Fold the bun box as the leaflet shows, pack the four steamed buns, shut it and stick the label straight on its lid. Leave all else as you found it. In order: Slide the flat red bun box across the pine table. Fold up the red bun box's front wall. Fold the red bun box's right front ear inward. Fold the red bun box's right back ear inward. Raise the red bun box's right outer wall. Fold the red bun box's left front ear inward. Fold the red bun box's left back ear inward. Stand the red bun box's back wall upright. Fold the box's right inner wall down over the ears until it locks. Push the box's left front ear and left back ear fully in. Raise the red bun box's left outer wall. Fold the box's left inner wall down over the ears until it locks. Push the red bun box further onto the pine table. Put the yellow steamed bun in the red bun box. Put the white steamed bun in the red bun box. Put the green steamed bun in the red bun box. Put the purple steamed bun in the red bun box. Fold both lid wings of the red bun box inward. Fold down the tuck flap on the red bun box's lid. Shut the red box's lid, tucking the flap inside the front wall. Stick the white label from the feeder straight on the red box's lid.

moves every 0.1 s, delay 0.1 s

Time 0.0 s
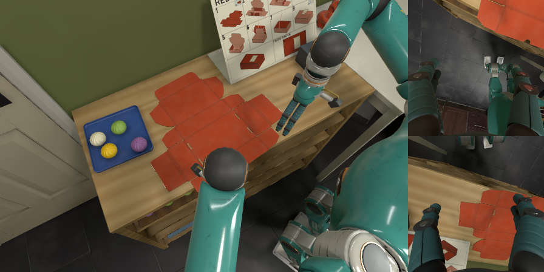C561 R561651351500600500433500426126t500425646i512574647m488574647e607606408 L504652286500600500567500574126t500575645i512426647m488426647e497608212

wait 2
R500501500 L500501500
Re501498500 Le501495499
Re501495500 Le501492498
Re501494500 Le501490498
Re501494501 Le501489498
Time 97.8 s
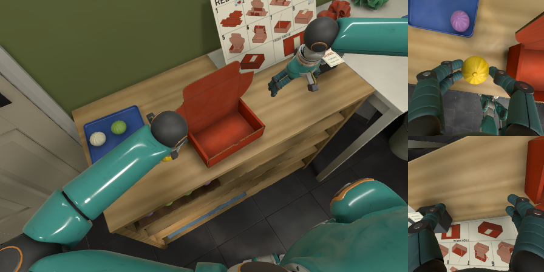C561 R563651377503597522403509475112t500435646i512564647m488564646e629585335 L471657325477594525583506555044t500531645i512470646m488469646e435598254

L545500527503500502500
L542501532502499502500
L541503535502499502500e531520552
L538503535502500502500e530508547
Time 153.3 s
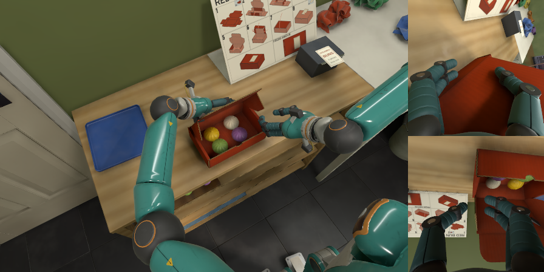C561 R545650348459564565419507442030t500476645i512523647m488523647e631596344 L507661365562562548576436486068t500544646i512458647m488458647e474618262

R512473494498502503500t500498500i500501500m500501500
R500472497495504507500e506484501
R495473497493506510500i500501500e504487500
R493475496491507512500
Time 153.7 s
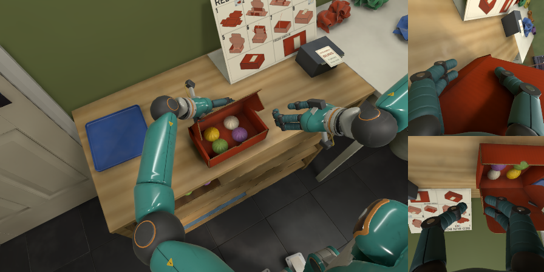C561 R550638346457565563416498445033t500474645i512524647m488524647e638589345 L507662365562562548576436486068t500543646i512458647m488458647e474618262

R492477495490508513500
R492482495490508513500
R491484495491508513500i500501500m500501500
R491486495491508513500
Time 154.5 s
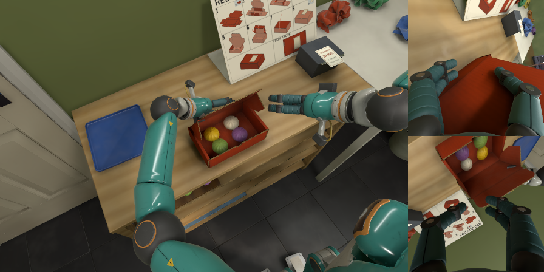C561 R542623341446563555416452473034t500474645i512525647m488525647e639591345 L507661365562562548576436486068t500543646i512458647m488458647e474618262

R490496494491508514500
R489498495491508514500e495512499
R488500496491508513500e494514499 Lt500499500
R487500497491507514500e493517498
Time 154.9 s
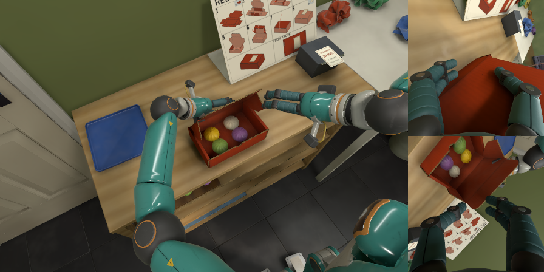C561 R538622338440559554426433491034t500474645i512525647m488525647e637596345 L507661365562562548576436486068t500543646i512458647m488458647e474618262

R487501498491508514500
R486500499491508514500
R485500500491508513500
R485501501490507513500
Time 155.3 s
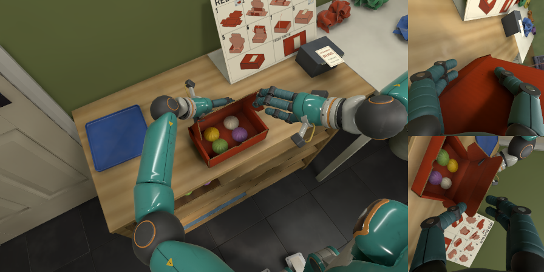C561 R532622338435554553441420510034t500474645i512525647m488525647e633604343 L507661365562562548576436486067t500543646i512458647m488458647e474618262

R484501501490507514500
R484501502491508514500
R484501502491508514500
R483501502490508514500e489517492
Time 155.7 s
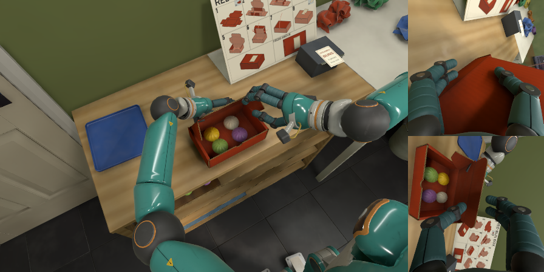C561 R525622338431549553460413528034t500474645i512525647m488525647e629613341 L507661365562562548576436486067t500543646i512458647m488458647e474618262

R484501502491507513500
R490500502495504508500
Lt500501500
R500500500
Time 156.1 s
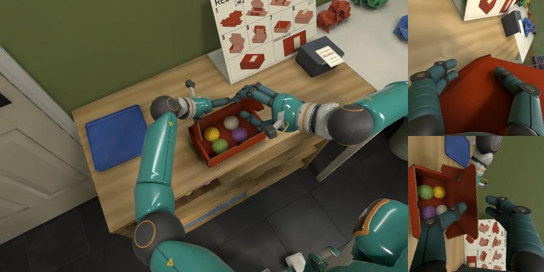C561 R519623339428544554476412541034t500474645i512525647m488525647e625619337 L507661365562562548576436486067t500543646i512458647m488458647e474618262

hold
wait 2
R498497503494502497500 L502500499500501499500
R496494506488503494500i500499499 L503500498500502499500
R494496507490503494500 L503500498500502500500
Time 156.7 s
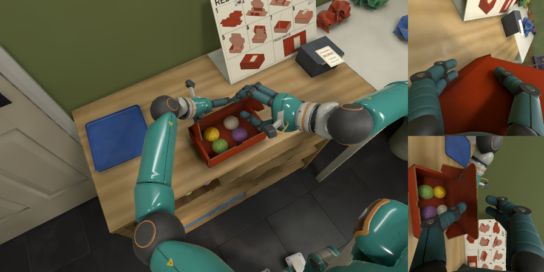C561 R519623339430547553475414544034t500474645i512525647m488525647e624618338 L507661365562562548575436485067t500543645i512458647m488458647e474618262

R494503509t500504500i500496500m500496500 L503500498499502500500
R496512508505501502500t500503499i500498500m500496499
R498519505512500506500t500510497i500492498m500491497
R500520500515500508500t500504500i500495500m500494500
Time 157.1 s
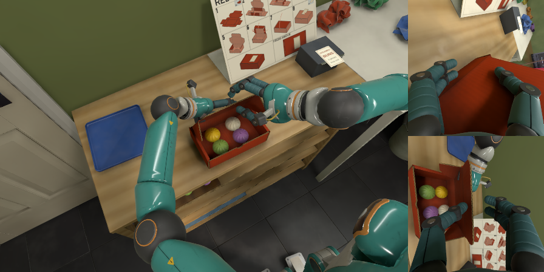C561 R517624343433553552473417549029t500476645i512522646m488523647e621617337 L508661364564562545574435484068t500543645i512458647m488458647e475618262

R502518496516500509500t500506502i500493501m500492501e513523492
R504517491516500509500t500501502i500498501m500498501e512523491
R506516489514500508500t500504501i500501500m500495500
R504511491508500504500t500503499i500495498m500497499
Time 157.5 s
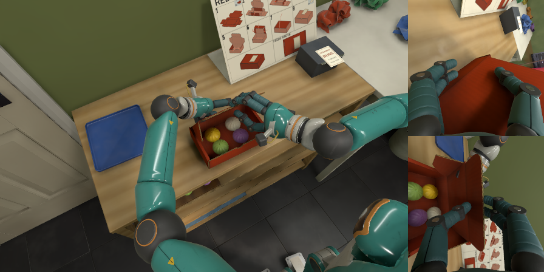C561 R517631342428531562484405529017t500483646i512519647m488515647e627627334 L508661364564562545575435484068t500543646i512458647m488458647e475618263

R501503496503500501500t500511495i500488496m500491497
Rt500519490i500481493m500485493
Rt500519490i500482493m500485493
Rt500512493
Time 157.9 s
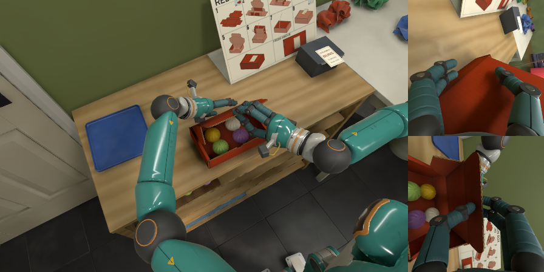C561 R518633340427523564488403521001t500492642i512513645m488508644e628631332 L508661364564562545575435484068t500543646i512458647m488458647e475618262

R501501500501500501500t500514492i500484493m500488494
R501502500506500504500i500483493m500487494
R501504499512500506500t500516491i500482492m500486493
R501505499515500507500t500516492
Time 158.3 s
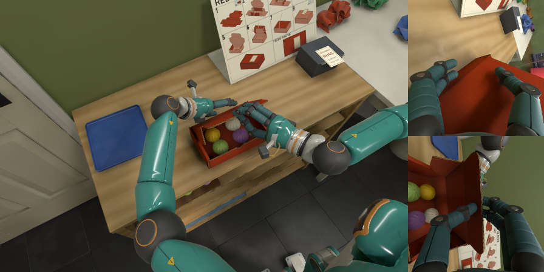C561 R518634340426519565491402518000t500494641i512512645m488507644e629632331 L508661364564562545575435484068t500543646i512458647m488458647e475618262

R501506499516500508500i500481492e505513492
R501506499516500508500m500485493
R500506499515500508500
R500506499515500508500
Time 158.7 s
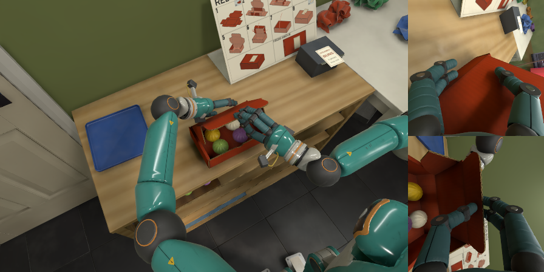C561 R519636339425496566502400497000t500494641i512513646m488508644e631638328 L508661364564562545575435484068t500543646i512458647m488458647e475618262

R500507498515500507500
R500509499511500505500
R500510499507500503500
R500513500e498503497
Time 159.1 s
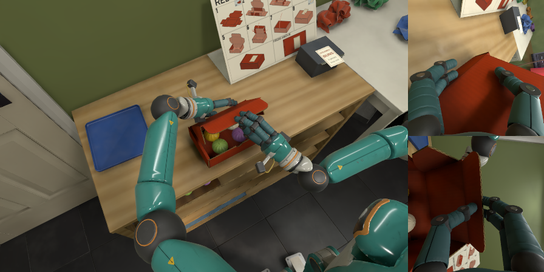C561 R519638339427476564512403478000t500494642i512512646m488507645e632643324 L508661364564562545575435484068t500543646i512458647m488458647e475618263

R500515501502500500500
R500511502t500514492i500480490m500484492
R499507503500501500500
Rt500511494m500482491
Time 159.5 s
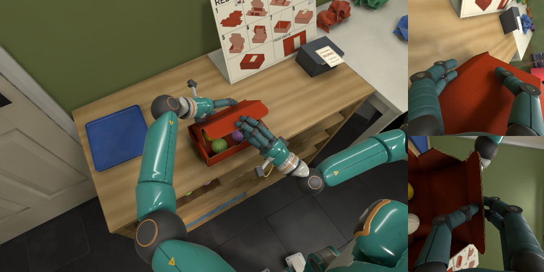C561 R519642338427472562514404474000t500497640i512512646m488508645e632645323 L508661364564562546575435484068t500543646i512458647m488457647e475618263

hold
Lm500502500
R499504504
R498508505498501498500t500509496i500482491m500484492
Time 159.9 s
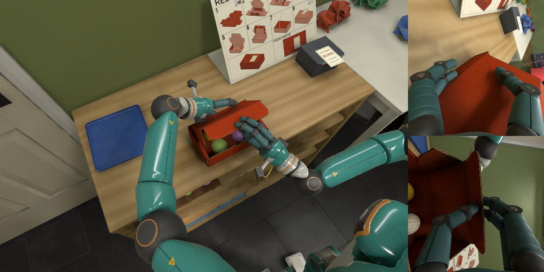C561 R519642338427472562515405474000t500496640i512512646m488508645e631645322 L508661364564562546575435484068t500543646i512458647m488457647e475618263

R497513507496502497500t500508497i500483492
R496516509t500507497i500484493m500485493
R496515509i500487494 Lm500503500
R497510507t500509495i500489495
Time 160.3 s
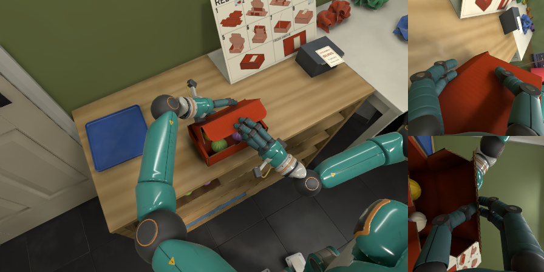C561 R519646339428475564513404476000t500495642i512509644m488509645e631646321 L508661364564562546575436483069t500543646i512458647m488456647e475618263

Ri500492496 Lm500504500
hold
Ri500493497
Rt500509495i500494497m500487494 Lm500504500
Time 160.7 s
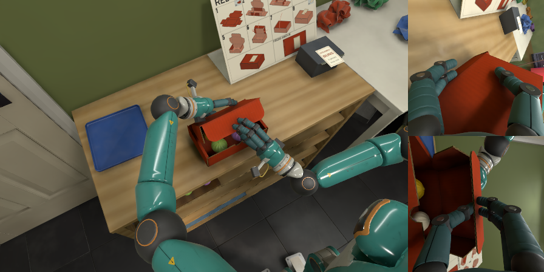C561 R518648340428474564512404476000t500493643i512508644m488510645e630647321 L508661364564562546575436483069t500543646i512458647m488457647e475618263

R497506505500500500500t500507496i500495498m500488495
R496509507501501501500t500506497i500496499m500489496 Lm500505500
R496510507502501501500t500505497i500497499m500489496
R497511506501500500500 Lm500505499
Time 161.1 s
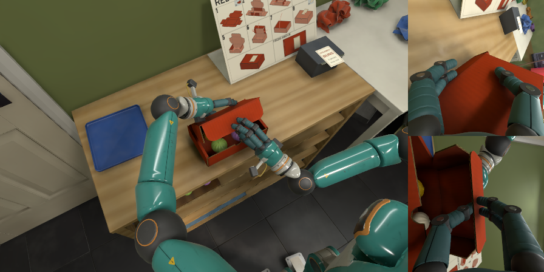C561 R517649341429472564514405473001t500493643i512509644m488512645e629647320 L508661364564562546575436483069t500543646i512458647m488457647e475618263

R498509505t500505497i500497499m500488496
Rt500506496i500495498m500488496 Lm500505499
R498505503t500506497m500488496
R498504503498500499500i500495498 Lm500506500
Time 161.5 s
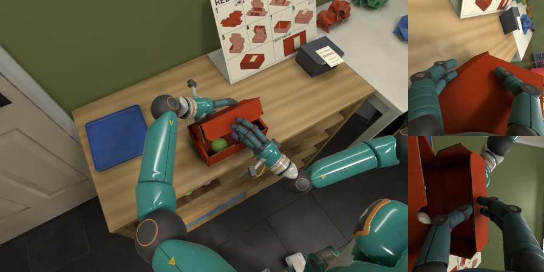C561 R517651342429470563515405471003t500492643i512510645m488515646e628647319 L508661364564562546575436483069t500543646i512458647m488457646e475618263

hold
R498505503
R499509502496500498500t500501499i500499499m500492498
R499513501492500496500t500492501i500507501m500501500e502500501
R500513501487500493500t500486502i500511501m500505500e505499503 L500501500500501500500
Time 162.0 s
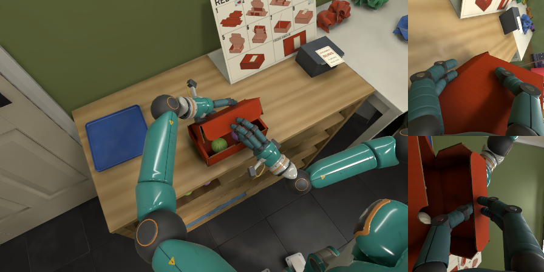C561 R517652342429470564514405472005t500492643i512511645m488517647e628648319 L508661364564562546575436483068t500544646i512458647m488458647e475618263

R501512498483500491500t500484502i500511501m500504499e508499503 L501501501500503501500
R503513495481500491500t500482503i500507501e509500502 L501502501500503501500t500499500
R504514493480499491500t500483502i500502501m500496499e508499503 L502502500501503502500
R504514494480499490500t500483501e506498504 L502503500501504502500
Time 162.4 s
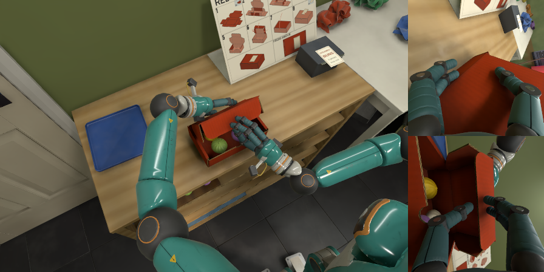C561 R517653341427490568505401490022t500485644i512522646m488528647e630646321 L508661365564562545575436481067t500544645i512458647m488461647e476617264

R502505498482500491500t500497500m500496498e501493507 L501500500501504502500m500501500
R502503499483500492500t500509499i500496499m500492498e499490508 L501500500501503502500
R502502499482500491500t500515498i500495498m500491498 L501501499502502503500m500499500
R502502499482500491500t500512497i500495498m500490498 L501502498502503504500
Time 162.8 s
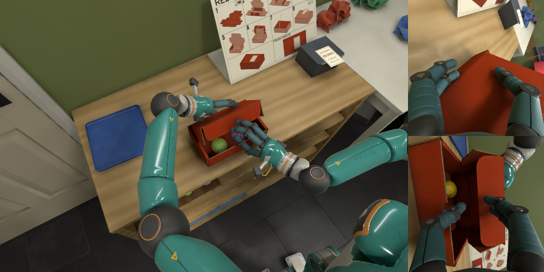C561 R519657338427517566492402516034t500475645i512521647m488532647e631645323 L508662364565563543576439476066t500543646i512458647m488461646e476617265

R501503498482500491500t500507498 L501503498502504504500m500497500
R501504498482500491500t500506498i500496499m500492499 L502503498503504505500t500501500
R501505498482500491500t500503500m500496500 L502503497504505506500
R502508497482500491500t500505499i500495499m500495500e494488508 L502504496505506509500
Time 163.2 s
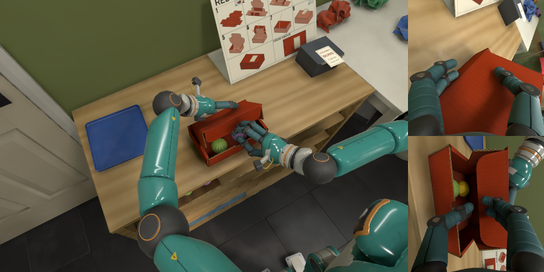C561 R520658337431542559480411540014t500488643i512516645m488522645e630640326 L509662364563566542578444471066t500542645i512458647m488459647e476617264

R502510496483500492500t500503500e495489507 L503505496506507512500
R503511495487500493500t500505498i500495499m500497500 L504507495507507514500t500501500
R503511494490500495500t500506498i500494499m500498500 L503508494507507514500
R502508497t500506498m500499500 L502508495505505509500e494496495
